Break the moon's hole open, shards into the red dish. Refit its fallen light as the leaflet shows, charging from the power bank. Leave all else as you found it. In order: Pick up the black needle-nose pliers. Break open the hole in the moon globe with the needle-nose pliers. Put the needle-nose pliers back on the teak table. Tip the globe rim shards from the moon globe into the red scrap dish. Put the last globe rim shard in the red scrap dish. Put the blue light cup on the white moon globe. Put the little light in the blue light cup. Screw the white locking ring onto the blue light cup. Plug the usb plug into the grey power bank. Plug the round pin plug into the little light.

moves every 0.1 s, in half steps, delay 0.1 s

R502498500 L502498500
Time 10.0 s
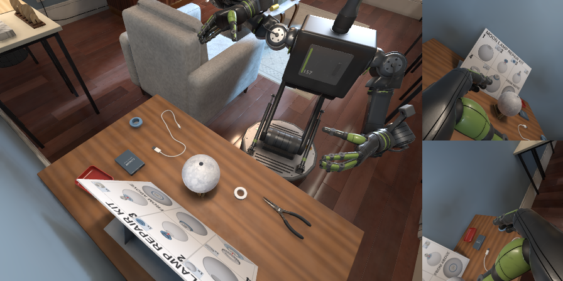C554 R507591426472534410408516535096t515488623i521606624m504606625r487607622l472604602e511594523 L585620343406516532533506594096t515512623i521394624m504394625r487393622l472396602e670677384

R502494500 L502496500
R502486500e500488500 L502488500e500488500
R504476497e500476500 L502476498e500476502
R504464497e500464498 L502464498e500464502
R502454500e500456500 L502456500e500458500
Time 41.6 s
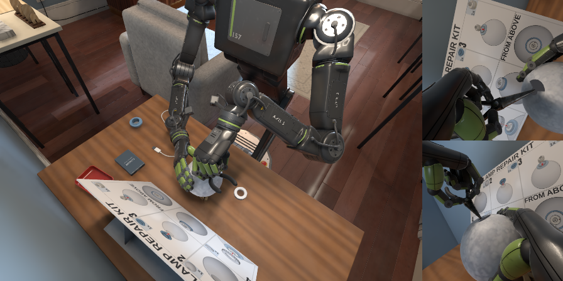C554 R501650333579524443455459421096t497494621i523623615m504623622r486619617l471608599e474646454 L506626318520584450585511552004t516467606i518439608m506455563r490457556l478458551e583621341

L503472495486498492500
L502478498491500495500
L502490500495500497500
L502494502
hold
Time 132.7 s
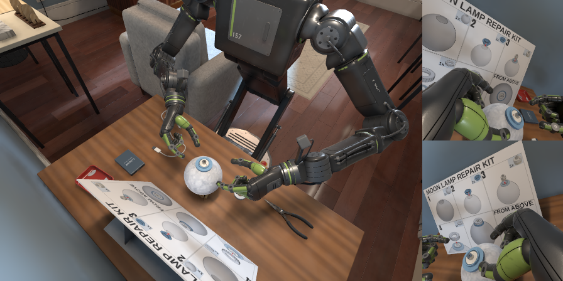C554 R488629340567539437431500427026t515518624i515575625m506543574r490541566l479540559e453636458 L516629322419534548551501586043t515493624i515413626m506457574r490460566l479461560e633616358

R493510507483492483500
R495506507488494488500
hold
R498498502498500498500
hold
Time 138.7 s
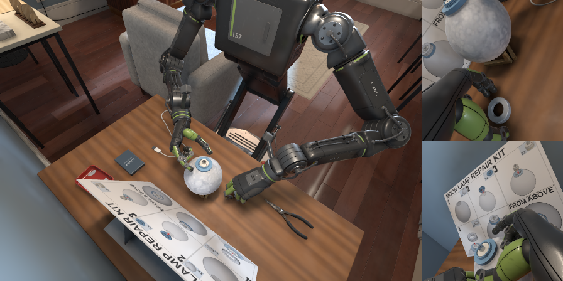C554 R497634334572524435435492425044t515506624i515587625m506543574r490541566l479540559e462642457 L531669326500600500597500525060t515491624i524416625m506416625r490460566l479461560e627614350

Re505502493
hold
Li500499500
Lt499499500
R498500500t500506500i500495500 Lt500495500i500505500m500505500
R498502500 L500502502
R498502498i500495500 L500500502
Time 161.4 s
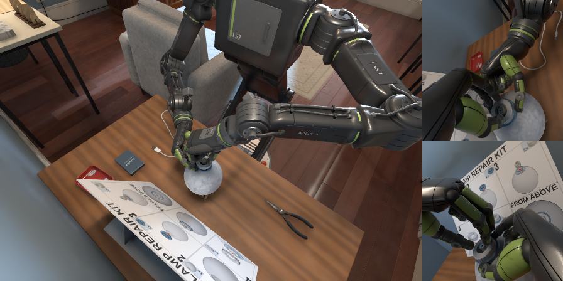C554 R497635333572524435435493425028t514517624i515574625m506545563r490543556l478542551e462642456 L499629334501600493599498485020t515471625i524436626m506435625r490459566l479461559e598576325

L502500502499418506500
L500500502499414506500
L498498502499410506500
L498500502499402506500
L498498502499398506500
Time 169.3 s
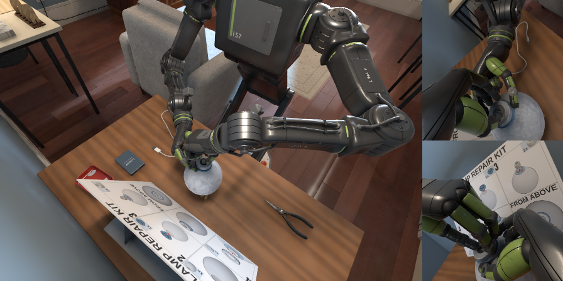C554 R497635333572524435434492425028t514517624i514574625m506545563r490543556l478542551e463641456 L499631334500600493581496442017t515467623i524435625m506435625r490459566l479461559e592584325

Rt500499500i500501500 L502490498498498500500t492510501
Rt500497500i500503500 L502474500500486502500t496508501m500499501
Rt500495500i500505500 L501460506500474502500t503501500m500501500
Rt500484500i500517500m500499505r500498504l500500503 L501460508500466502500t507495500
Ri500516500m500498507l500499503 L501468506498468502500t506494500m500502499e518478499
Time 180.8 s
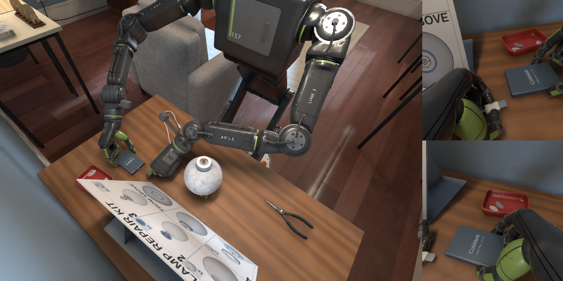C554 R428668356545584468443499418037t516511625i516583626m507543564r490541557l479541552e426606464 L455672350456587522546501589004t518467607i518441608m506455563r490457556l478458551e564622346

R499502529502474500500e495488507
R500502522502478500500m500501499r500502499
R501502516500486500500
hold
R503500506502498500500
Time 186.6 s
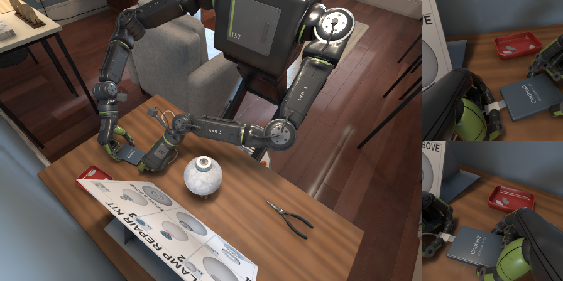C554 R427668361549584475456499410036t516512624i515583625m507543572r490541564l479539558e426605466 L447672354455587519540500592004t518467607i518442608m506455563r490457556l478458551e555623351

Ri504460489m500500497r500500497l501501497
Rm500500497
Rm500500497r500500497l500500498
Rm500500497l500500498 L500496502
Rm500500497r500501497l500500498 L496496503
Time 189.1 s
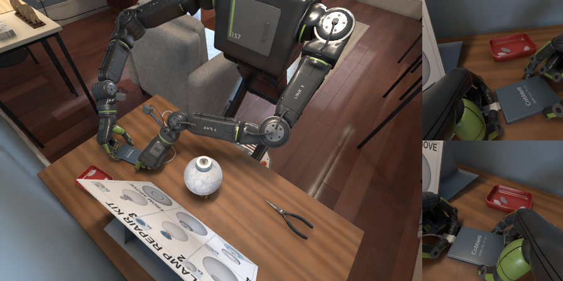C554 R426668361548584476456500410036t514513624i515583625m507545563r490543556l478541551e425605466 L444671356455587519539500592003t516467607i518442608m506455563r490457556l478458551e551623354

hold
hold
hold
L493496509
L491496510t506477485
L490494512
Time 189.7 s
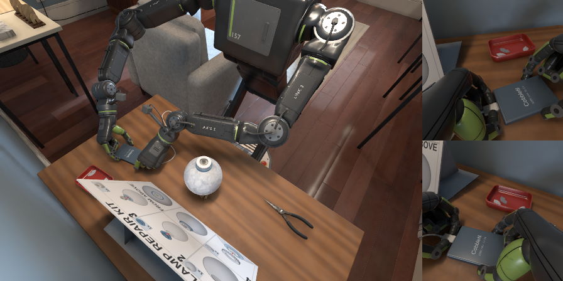C554 R426668361548584476456500410036t515513624i515583625m507545563r490543556l478541551e425605466 L443671356455587519539501592003t516467607i518442608m506455563r490457556l478458551e550623354

L490494512
L488494512
hold
L490494512
hold
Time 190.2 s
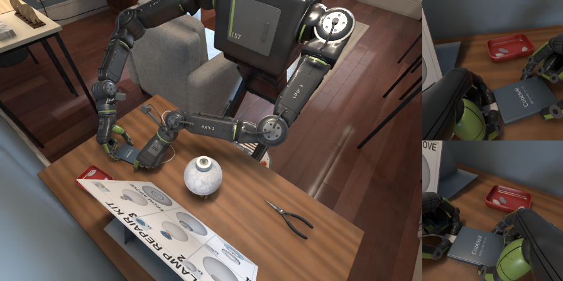C554 R426668362548584476455500410036t514513624i515583625m507545563r490543556l478541551e425605466 L442671356455587519539500592003t516467607i518442608m506455563r490457556l478458551e549623355

Lt507477485
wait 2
L497494509
L503494506
L506496501
Rt508539489 L508496499e505496493
L510496498e505494493
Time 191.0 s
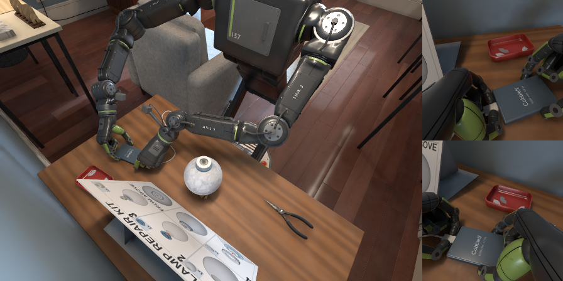C554 R426668361549584476456500410036t515513624i516583625m507545563r490543556l478541551e425605466 L443671356455587519540500592003t516467607i519442608m506455563r490457556l478458551e551623353

L510496496
L508498499
L506498499
hold
hold
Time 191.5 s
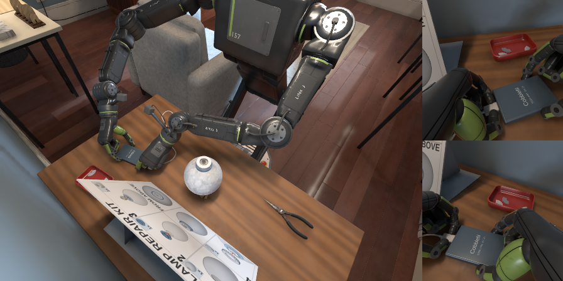C554 R427668361549584476456499410036t517513624i516583625m507545563r490543556l478541551e426605466 L445671355455587519540500592003t517467607i519442608m506455563r490457556l478458551e552622353

Lt507476484
hold
Rt502530494i501470494 Lt505481489i504518488
Rt501510499i500489499 Lt500493497i501506497
Rt500499500i500501500 Lt498501500i500499500
Rt501497500i501503500 Lt498504500i500497500
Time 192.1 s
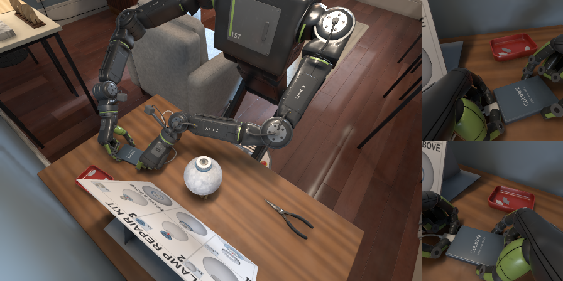C554 R427668361549584476456499410038t517511624i516583625m507545563r490543556l478541551e426605466 L445671355455587519540500592003t519467607i518442609m506455563r490457556l478458551e552622353

Rt501496499i501506500 Lt498506500i499494500
Rt500485499i500516500m500499505r500498504l500500503 Lt499509500i499490499m500501505r500502503l500502504
Rt498487499i498517499m500500506l500499503 Lt500504499i499493499m500502507l500501503
Rt498493500i498515498m500500506r500498507l501498506 Lt500500499m500502508r500502507l501502506
Rt498501500i498507498m500500505l500499503 Lm500500506r500500504
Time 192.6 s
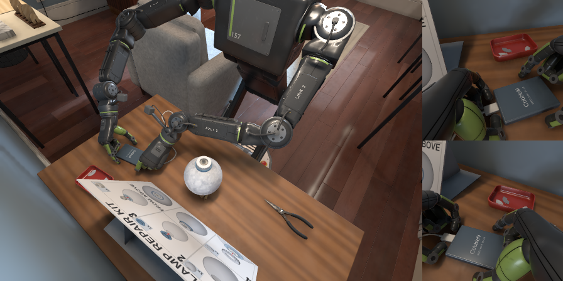C554 R427668361549584476456500410060t516497624i516600625m507545568r490541559l478541554e426605466 L445671355455587519540500592016t517475606i517432608m506457568r490459559l478460554e552622353

Ri499502500m500499505r500500504l500500503 Lm500499504r500500503l500500503
Rt499506501i500493502r500500503l500499503 Lm500499503r500500502l500500502
Rt499513501i500483503m500499500r500500501l501499501 L504488499r500500502
R502496500t500521501i501476503m500500497r500500497l501500498 L506476499r500500502
R504486501t500521500i501477501r500500497 L508462497r500500502l501500501
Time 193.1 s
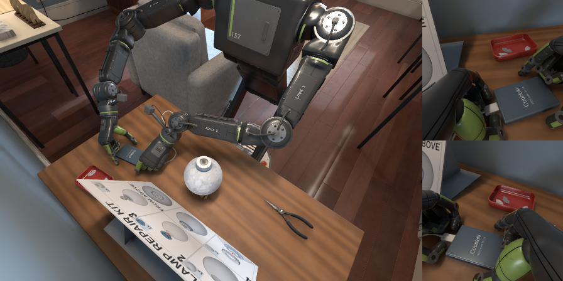C554 R427668361549584476456500410048t516506625i515595626m507544573r490540565l479539558e426605466 L445670355455587519540500592014t517474606i517432607m506457574r490459564l478461559e553622352

R505472503t500513499i500485500m500500497r500500497l501501497 L510452496
R507446505t500484499i500510498m500500504r500499503l500499503 L513442496r500501501e506480477
R510432510t500482499i500512498r500500504l500499503 L513438496e506476475
R510440512t500481498i500513497 L512450498
R510458510t500495499i500503499l500500501 L508466499
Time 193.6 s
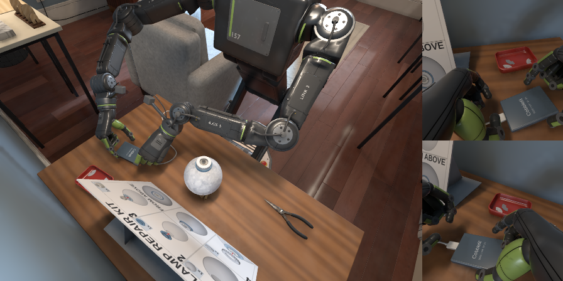C554 R428657363549584476456500410055t515499625i515595625m507544574r490540565l479539558e423599470 L447656354454587519540501592014t517474606i517432607m506457574r490460566l479461559e555618347

R507478505t500502500i500498500l500500501 L504484499
Rt500505501i500497501 L502494500
hold
hold
hold
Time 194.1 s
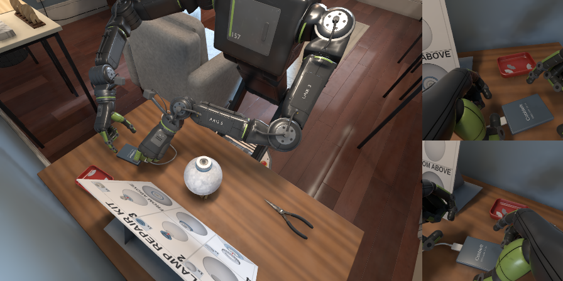C554 R429653363549584476456500410055t515500625i515595625m507544575r490540566l479539559e423598471 L448654354455587519540500592014t517474606i517432607m506457574r490460566l479461559e555617346

Rt500499500i500501500
Rt500495500i500505500
Rt500491499i500509499
Rt500490498i500509498
hold
R502496500
Ri500501500
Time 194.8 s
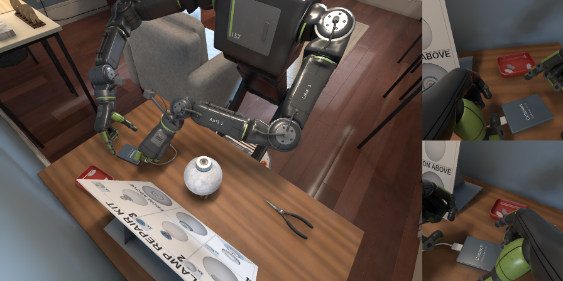C554 R429653363549584476456500410071t515488623i515605624m507544575r490540566l479539559e423598471 L448654354455587519540500592014t517474606i517432607m506457574r490460566l479461559e555617346

hold
hold
Lt501502504i499497505
Lt501511513i498487514
Lt501524518i498473517
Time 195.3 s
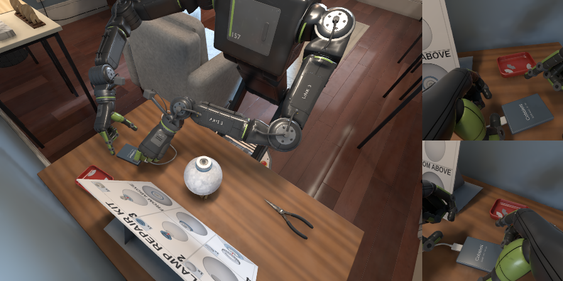C554 R429653363549584476456500410072t515488623i515606624m507544575r490540566l479539559e423598471 L448654354455587519540500592017t517475609i516430611m506457574r490460566l479461559e555617346

Lt498531513i499470510
Lt498526504i501481502
Lt498514499i501490498
Lt499507498
Lt499503499
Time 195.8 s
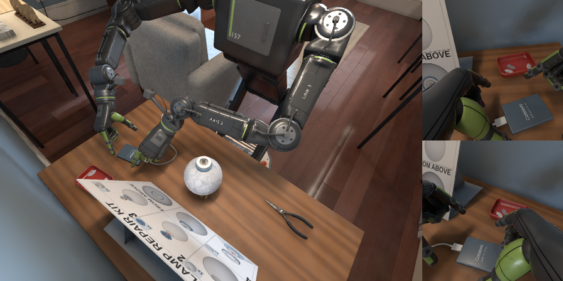C554 R429653363549584476456500410072t515488623i515606624m507544575r490540566l479539559e423598471 L448654354455587519540500592069t516510624i515396624m506457574r490460566l479461559e555617346

Rt500502501i500499500 Lt500499500i500501500
R507496505500502500500t500516501i500488502 L506490499501500504500t500489501i500511501
R512494512500504500500t500517499i500488502 L513476496501500506500t500487501i500513501
R525490526500508500500t500514497i500485495 L525454490504502510500t500486501i500514501
R535484541500514500500t500509492i500488491 L538430483505504515500t500493501i500508501e547484468
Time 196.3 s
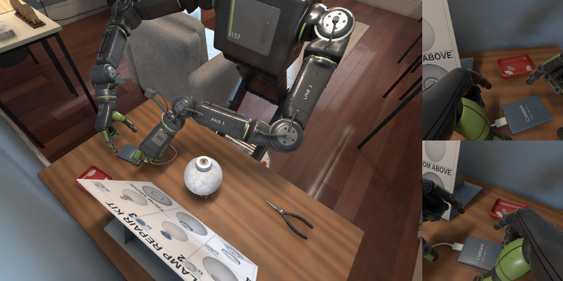C554 R431653365549584475454500411051t515503623i515594626m507544575r490540566l479539559e422596475 L449651353452585520540501592054t515500624i515406625m506457574r490460566l479461559e558617344

R545480551498518498500t501511485i501487483 L548416482507506519500t501478500i501523500m500500497r500499498l500500498e558478462
R552480554498520498500t501510486i501489487 L551410479508506521500t500493500i500507500m500500499r500500499l500500499e563478465
R554486554498522498500t501511490i501490492 L557416476508504521500t501481498i501518498m500500498r500500498l500500498e570480470
R555492551497522496500t501510497i501490498 L562424473510504521500t499509499i499489499m500500502r500500501l500500501
R558502545497520496500t501511499i501495500 L572438469510506521500i499489500
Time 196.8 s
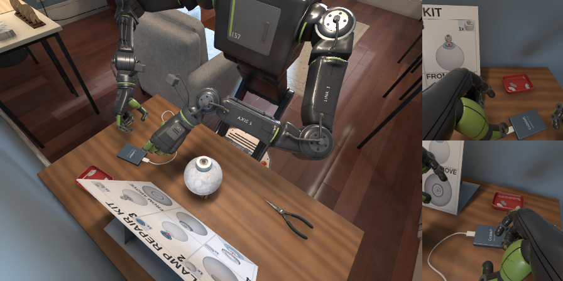C554 R443649379545583465440499420024t516519607i516573608m507544575r490540566l479539559e425594490 L462629348439574527543502590023t516481624i516427625m506457572r490460564l479461558e577611335

R560510541498520498500t501507500i501495500 L581452464508506521500
R561518536498522498500t499498499i500498499m500500499 L591464460508506521500r500500501
R563526534498522498500t500501498i501491496m500500497r500500498l500501498 L596472457508506521500e629472504
R562532532498520498500t500499500i500498500m499500500r500500501l500501500 L598482455508506521500e630460512
R562536530498520498500t501502501m500500501r500500501l500500501 L596494455508504521500e625452521
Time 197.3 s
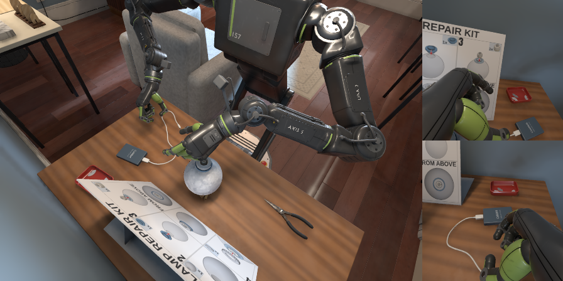C554 R459654389539581456425499434012t517526605i518564605m507544573r490540565l478539558e431603496 L485618338428559536547504588043t515493624i515413625m506457574r490460566l479461559e610605335

R562536528498520498500t500503500i500498501m500500501r500500501l500500501 L595506453510504521500e615446529
R559532526498518498500t501510496i502490496m500500497r500500497l501500498 L592518454510506521500
R546524522498514498500t500501500i500501500m500500501r499500500l501500500 L581538462508506521500
R531518515498510498500i499505502m500500501r500500501 L559558478508504521500
R516510509 L537558492505504517500
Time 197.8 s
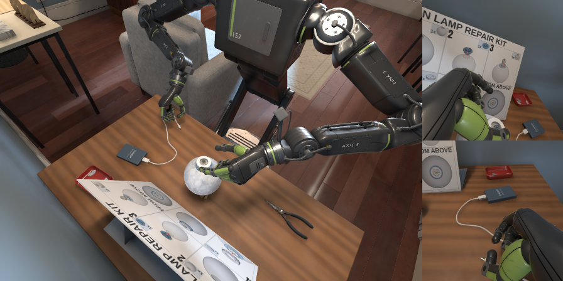C554 R473662395533579448416500446006t518532605i518561606m506544573r490540565l479539559e439616498 L508623327420541544550506586044t515494624i515413625m506457574r490460566l479461559e632593342

Rl500500501 L520546501504502511500
R500500502500500500500 L509526503
hold
R500498500
L498498502500502500500
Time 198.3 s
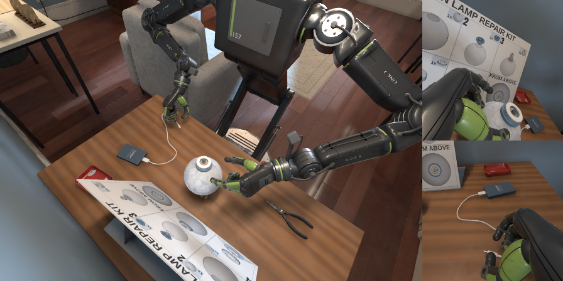C554 R474663396532579447415500448011t517529606i517566608m506544574r490540566l479539560e440616499 L512632326418534546551507586044t515494624i515413625m506457574r490460566l479461559e633594343

hold
hold
hold
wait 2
R498502502 L498500500
Re495494497
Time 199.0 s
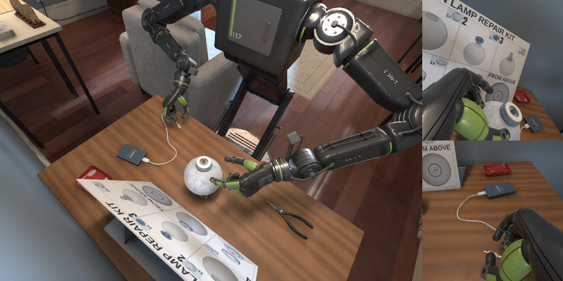C554 R474663396532579447415500447011t517529606i517566608m506544574r490540566l479539560e440616499 L512632327418534546551507585044t515494624i515413625m506457574r490460566l479461559e632593342

hold
R498498500 L500498502
hold
R500502502 L498498502
R498512500500502500500 L489502508
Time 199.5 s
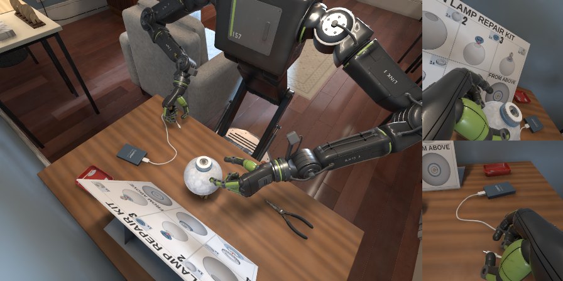C554 R474664396532579447415500447011t517529606i517566608m506544574r490540566l479539560e439615498 L511632327418534546551507585044t515494624i515413625m506457574r490460566l479461559e632593342

R498524498500506500500 L480508514
R498530498 L471512521502500502500
R498530498500504500500 L467514522
R500526500 L471512519
R500516500 L478508514
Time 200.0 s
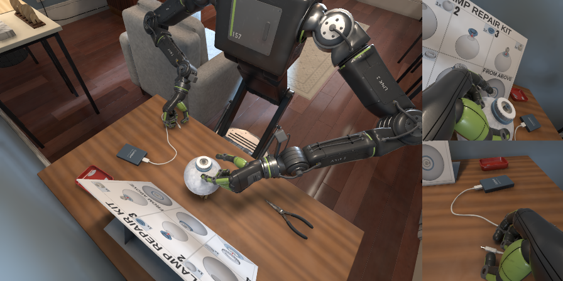C554 R473671395530579446413500451011t517529606i517566608m506544574r490540566l479539560e442619498 L504635331418533547551507586044t515494624i515413625m506457574r490460566l479461559e628605345

R500508500 L484506511
L487504506502500500500
L492502503
Rr499500500
hold
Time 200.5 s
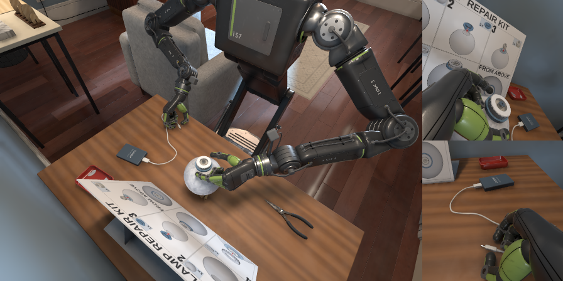C554 R473672395529579447413499451011t517529606i517566608m506544574r490540566l479539559e443620498 L502636333418533547551506586044t515494624i515413625m506457574r490460566l479461559e626609346

hold
Rt500505500i500495500 L498498500t500493500i500505500
hold
Ri501495500 Li500505500
Ri501494499 Lt500496500i500505500
Ri501495500 Lt500497500i500505500
Rt500501500i500495500 Lt500497500i500505500
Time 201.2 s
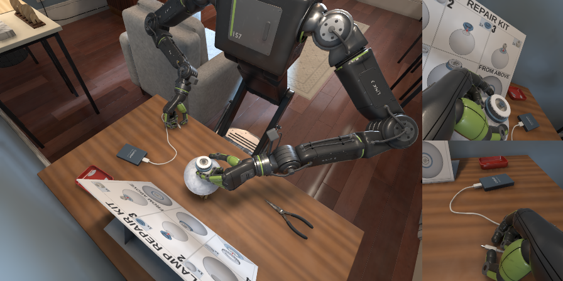C554 R473672395529579447413499451002t517534606i518559608m506544574r490540566l479539559e443620498 L501636333418533547551506586032t515486624i515420625m506457574r490460566l479461559e626609346

Rt500503500i500495500 Lt500496500i500505500
Rt500503500i500495500 Li500501500
Rt500503500 Lt500499500i500502500
Rt500500499i500499499 Lt501495500i501507499m500500498r500500499l500500499
Rt501502498i501496497m500500498r500500498l500500499 Lt501491499i501512498m500500497r500500497l501500497
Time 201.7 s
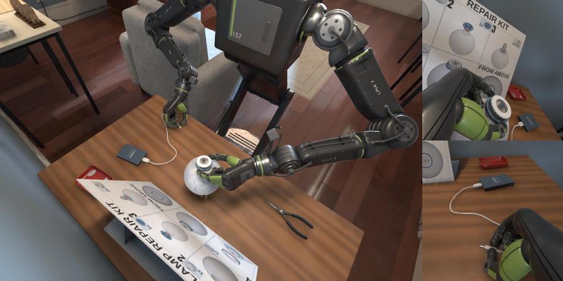C554 R473672395529579447413499451000t517536607i519554609m506544574r490540566l479539559e443620498 L501636333418533547551506586029t515484624i515423626m506457574r490460566l479461559e626609346

Rt501504497i501495496m500500497r500500497l500500497 Lm500500497
Rm500500497l501500497 Lt501489499m500500497r500500497l501499497
R502504502t500506498i501494497m500500497r500500497 Lm500500497r500500497l501500498
Rm500500497r500500497l501501497 Lm500500497r500500497l500500498
Rm500500497 Lm500500497r500500497l500500498
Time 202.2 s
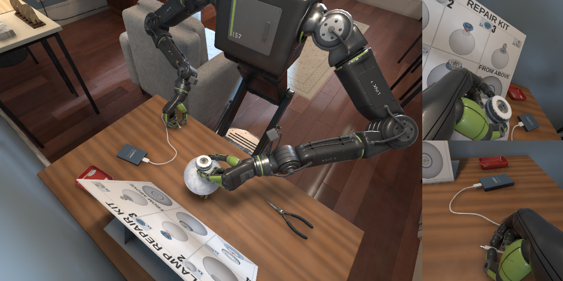C554 R473672395529579447413499450000t518535606i519553608m507544570r490540563l479539556e442620498 L501636333418533547551506586028t515483625i515425625m506456569r490460561l479460555e626609346

Rm500500497r500500497l500500498
Rm500500497r500501497l500500498 Lm500500497r500499497l500499498
hold
Rm500500497r500501497l500501498 Lm500500497l500499498
Lm500499498r499499498
hold
Rm500501499r500501499l500501499
Rt501507496i502492495 Lm500499499r500498499l500499500
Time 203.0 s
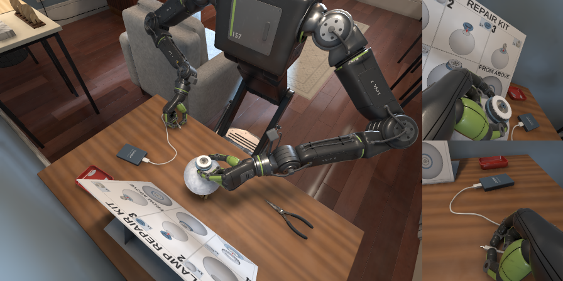C554 R473672395530579446413499451000t518536606i519554608m507544564r490541557l479541552e442620498 L501636333418533547551506586028t515483625i515425625m506455563r490458556l478459551e626609346

R502500502t501512493i502488492m500501500r500502500
R502494502t502515491i503486490
R502486502r499501500
R500478500t501511494i501489493m500500499r499501499
R500466500t501507497i501493496
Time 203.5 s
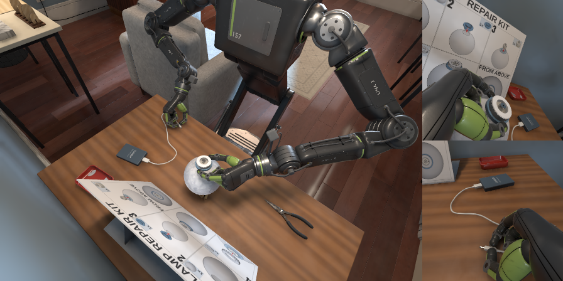C554 R474670395530579446413500451000t517536606i519553608m507545563r490543557l478542551e442619498 L501636333418533547551506586029t515483625i515425625m506455563r490457556l478458551e626609346

R500456500
R500462500
R500476502e489490496
R500488502
R500494500
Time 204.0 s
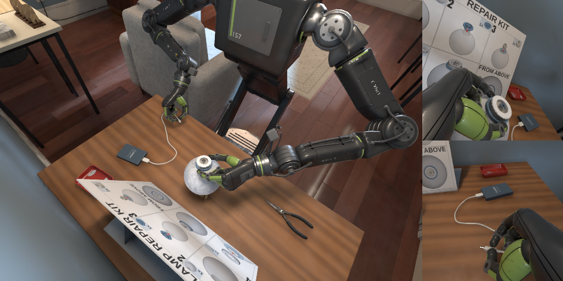C554 R473662395530579446413500451000t517536606i519553608m507545562r490543556l478542551e440616497 L501636333418533547551506586029t515483625i515425625m506455563r490457556l478458551e626609346

hold
hold
R502494498501496504500
R505488491500492510500
R509480482501488518500
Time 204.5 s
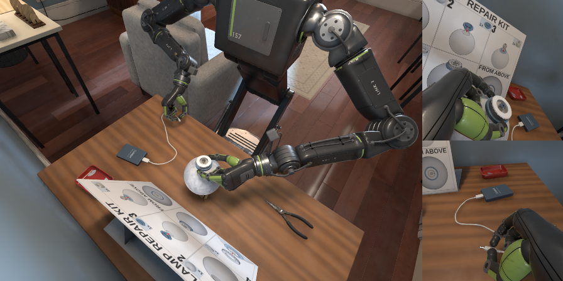C554 R474661395530580447414498449000t517536606i519553608m507545562r490543556l478542551e439617496 L501636333418533547551506586029t515483625i515425625m506455563r490457556l478458551e626609346

R512472476500482524500
R513466471501478528500
R513466471501478530500
R515466471501478530500
R515466471501478530500 Lt499489498
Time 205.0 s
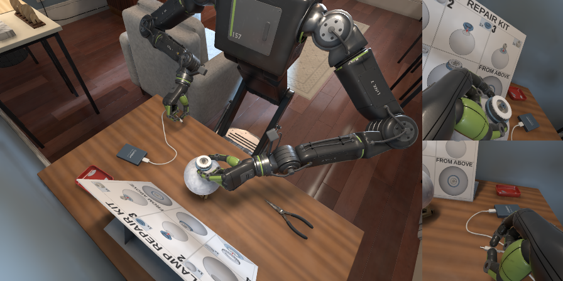C554 R476654388518586452427479435000t517536606i519553608m507545562r490543556l478542551e439621487 L501636333418533547551506586029t515483625i515425625m506455563r490457556l478458551e626609346

R515464471501476530500
R515466471501476530500e490502451
R515466471501478530500e489500449
R515466471501478530500
R515464471499476531500
